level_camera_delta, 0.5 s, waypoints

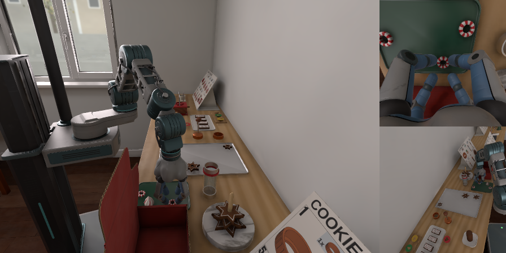R -52 495 510, 0 100 0, 77 0 -64, 36, tips 0 -28 157, 27 0 158, 0 27 158, -28 0 158. Base. Camera 540, 1 42 91, 100 -2 0

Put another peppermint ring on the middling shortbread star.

R501527500500500500498t500502500i499500500m500499500r502500500 B500500500
